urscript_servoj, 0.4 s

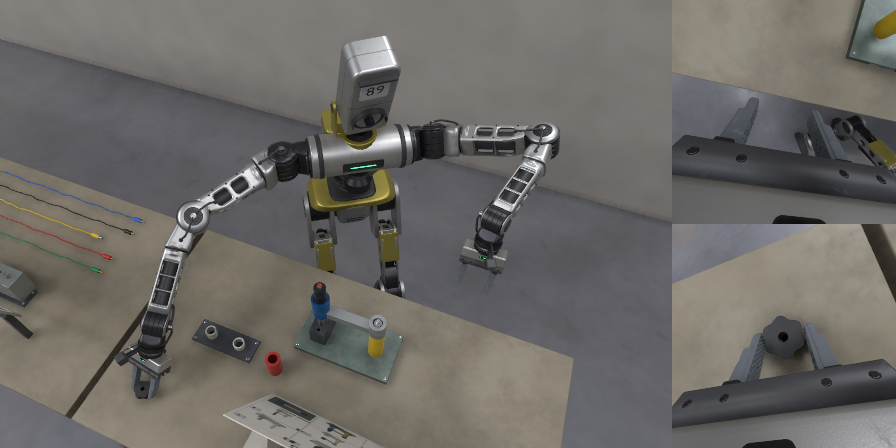R joints 85 64 -119 45 -83 32 28, 520 -682 20, 44 -37 -82, -64 -77 0, 49. L joints 124 61 -123 115 -83 62 17, 453 237 173, 29 -19 -94, -54 -84 0, 62. Torso joints 376. Base. Camera 1097 -229 1367, -61 9 -79, 17 99 -2
servoj([1.4762, 1.1202, -2.0838, 0.7896, -1.4573, 0.5517, 0.4865]) # right
rq_move(141) # right
servoj([2.1597, 1.0672, -2.1469, 2.0049, -1.4448, 1.0806, 0.3037]) # left
rq_move(112) # left
set_torso([0.376])
set_base([0.000, 0.000, 0.0000])

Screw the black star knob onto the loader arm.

servoj([1.6619, 1.1847, -2.1363, 0.9991, -1.6736, 0.6628, 0.6897]) # right
rq_move(164) # right
set_base([0.000, 0.000, 0.0001])
